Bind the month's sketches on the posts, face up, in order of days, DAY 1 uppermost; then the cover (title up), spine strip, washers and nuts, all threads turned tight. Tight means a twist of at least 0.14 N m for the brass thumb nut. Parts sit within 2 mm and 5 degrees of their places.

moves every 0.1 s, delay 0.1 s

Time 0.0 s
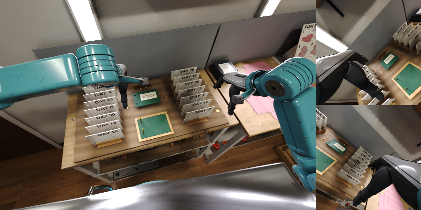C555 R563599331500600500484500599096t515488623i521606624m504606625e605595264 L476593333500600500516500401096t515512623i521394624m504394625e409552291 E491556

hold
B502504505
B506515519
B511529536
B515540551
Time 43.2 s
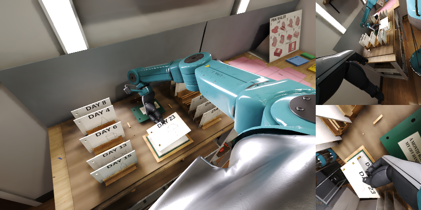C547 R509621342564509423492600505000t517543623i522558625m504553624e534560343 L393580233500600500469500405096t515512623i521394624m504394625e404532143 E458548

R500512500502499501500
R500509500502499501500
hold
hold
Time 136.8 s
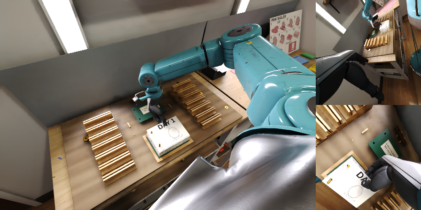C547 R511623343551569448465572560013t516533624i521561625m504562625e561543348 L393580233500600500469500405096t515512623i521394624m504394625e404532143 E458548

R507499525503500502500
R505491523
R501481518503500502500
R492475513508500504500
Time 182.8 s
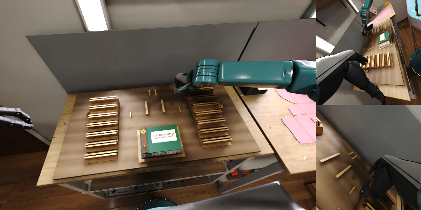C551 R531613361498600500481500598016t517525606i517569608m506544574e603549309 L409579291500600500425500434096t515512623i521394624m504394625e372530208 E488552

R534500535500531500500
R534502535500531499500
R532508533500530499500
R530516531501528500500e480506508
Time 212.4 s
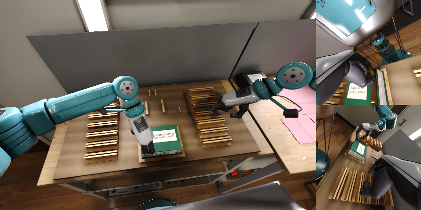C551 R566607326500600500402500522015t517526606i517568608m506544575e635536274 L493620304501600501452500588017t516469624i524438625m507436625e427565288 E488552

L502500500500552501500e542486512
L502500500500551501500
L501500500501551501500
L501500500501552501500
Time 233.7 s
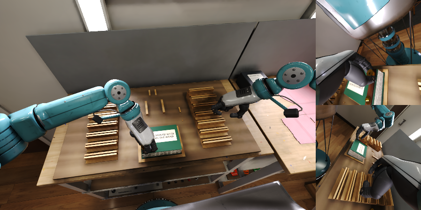C551 R566606326500600500402500522015t517526606i517568608m506544575e635536274 L493621304500600500432500574017t516469624i524437625m506436625e421567285 E488552

L501500500501552501500
L501500500501552501500
L501500500500552501500e539486509
L501500500500553501500
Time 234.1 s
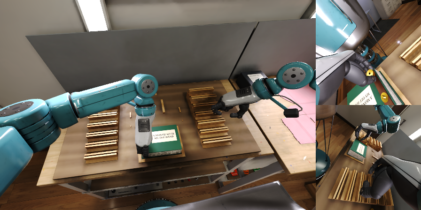C551 R566606326500600500402500522015t517526606i517568608m506544575e635536273 L493621304501600500503500600017t516469624i524437625m507436625e439563291 E488552

L501500500501553500500
L501500499501552500500
L501500499500546501500e514488503
L501500499500539501500
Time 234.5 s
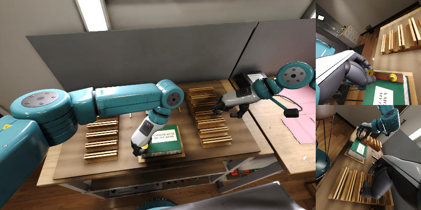C551 R566606326500600500402500522015t517526606i517568608m506544575e635536274 L493621304501600500572499570017t516469625i524438625m507436625e451558293 E488552

L500500500501524501500e503499500
L500500500501509500500
hold
hold
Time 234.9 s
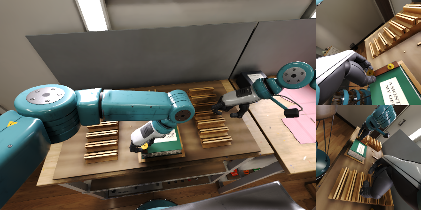C551 R566606326500600500402500522015t517526606i517568608m506544575e635536273 L493621304500600500592500538017t516469625i524438625m507436625e453556294 E488552

L500500499500498500500t499493498i500503499m500503499
L500500499500496500500t500499500i500501500m500501500
L500500500500493500500t500501500i500499500m500499500
L500500500500487500500t500501500i500498500m500498500
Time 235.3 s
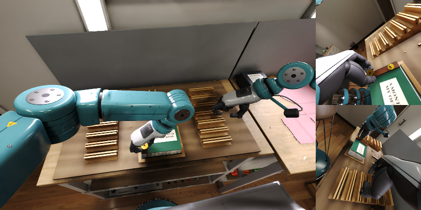C551 R566606326500600500402500522015t517526606i517568608m506544575e635536273 L493621304500600500591500541018t516470625i524437625m507436625e452556293 E488552

L500500500500472500500t500502500i500497500m500498500
L500500500500458500500t500502500i500497500m500498500
L499501500500452500500t500503500i500497500m500498500
L499501500500451500500t500502500m500499500e479501500
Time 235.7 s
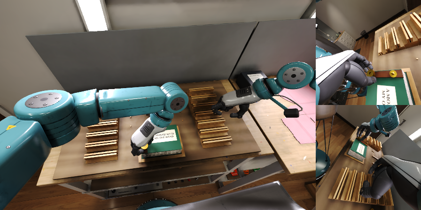C551 R566606326500600500402500522015t517526606i517568608m506544575e635536273 L493621304500600500568499573024t515472625i524434625m507433625e450560293 E488552

L499500500500451500500
L499499501500451500500e467504496
L499500500500450500500
L499500500500450500500i499500500
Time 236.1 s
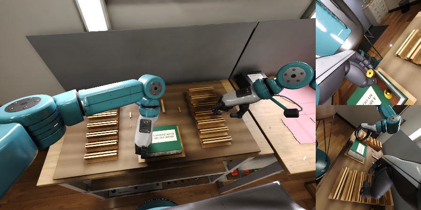C551 R566607326500600500402500522015t517526606i517568608m506544575e635536273 L493621304500600500502500600027t515474625i524432625m507432625e439562292 E488552

L500500499500451499500
L500500499500451499500
L499500500500450500500
L499500500499450500500
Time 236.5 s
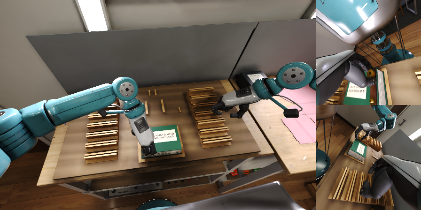C551 R566607326500600500402500522015t517526606i517568608m506544575e635536274 L493621304500600501434499575027t515474625i524432625m507432625e422567285 E488552

L500500499499451500500
L501500499500451499500
L501500499500451499500
L500500499500451499500
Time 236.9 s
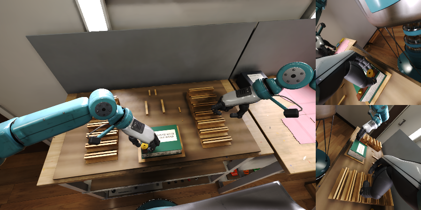C551 R566607326500600500402500522015t517526606i517568608m506544575e635536274 L493621304499600500401499510027t515474625i523432625m507432625e407570275 E488552

L500500499500456500500
L501500500500464500500
L501500501500479499500
L500499501500492499500
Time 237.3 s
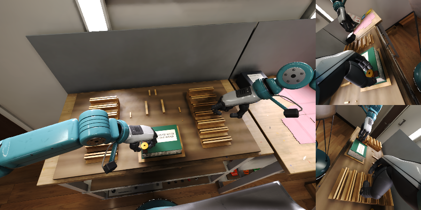C551 R566607326500600500402500522015t517526606i517568608m506544575e635536274 L493621303499600500414499449027t515474625i523432625m507432625e404577267 E488552

hold
hold
L500501500500501501500t500496500i500502500m500503500
L500501500500502501500t500494500i500504500m500505500
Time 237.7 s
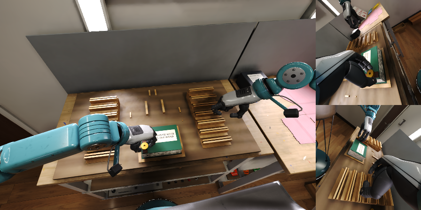C551 R566607326500600500402500522015t517526606i517568608m506544575e635536274 L493621303500600500418500443027t515474625i523432625m507432625e404578266 E488552

Lt500494500m500505500
L500500500500502500500t500494500i500504501m499500500
L500500500500504500500t500500499i500504500
L500501500500506500500t500497499i500501500m500502499
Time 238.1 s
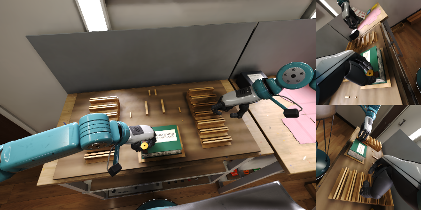C551 R566607326500600500402500522015t517526606i517568608m506544575e635536274 L493621303500600500416500445020t515470625i524436626m507435626e404578267 E488552

L500501501500512500500t500492498i500502499m500505499
L499500501500520500500t500487497i499504498m500506498
L499500500500532500500
L500500501500542500500t500488497i499505499m500506498
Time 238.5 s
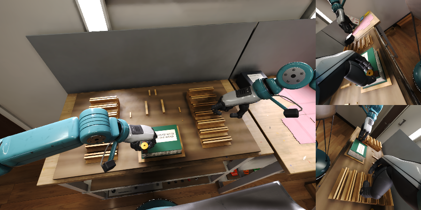C551 R566607326500600500402500522015t517526606i517568608m506544575e635536274 L493621303500600500408500462018t516469625i524437625m506435626e403574269 E488552

L500500501500547500500t500487496i499506498m500507497
L500500501500548500500t500486495m500508497
L500500501500549500500t499486496i499507498
L501500501499549500500
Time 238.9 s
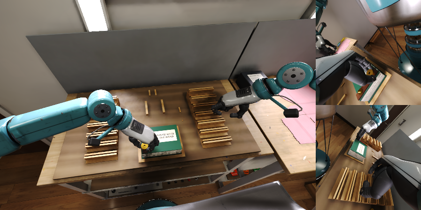C551 R566607326500600500402500522015t517526606i517568608m506544575e635536274 L493621303499600501404499526017t517468625i523437625m507435625e409568278 E488552

L501500501499548500500
L501500500500548500500
L501500500501548500500
L501500500500548501500
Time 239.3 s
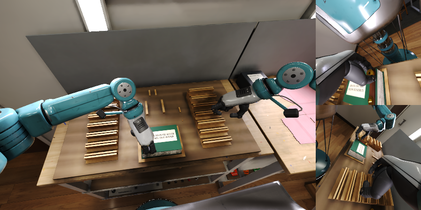C551 R566607326500600500402500522015t517526606i517568608m506544575e635536274 L493621304501600500444500583017t517468625i523437625m507436625e425565287 E488552

L501500500500543501500
L501500500500535501500
L500500500500521501500
Lt497486495m499506498
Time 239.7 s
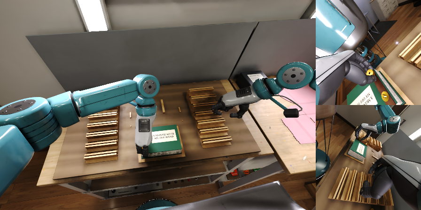C551 R566607326500600500402500522015t517526606i517568608m506544575e635536274 L493621304501600500503500600017t518468625i523437625m507436625e440562291 E488552

hold
hold
hold
L500500499500504500500t496484495i499508498m500508497e502495502
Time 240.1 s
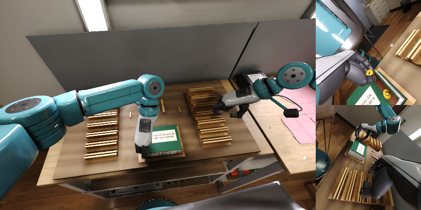C551 R566607326500600500402500522015t517526606i517568608m506544575e635536274 L493621304500600500509500600017t518468624i523437625m506436625e441562292 E488552

L500500499500509500500t497476491i499512496m500512495
L501499500500517500500t497474490
L501499500500525500500
L500500499501527500500
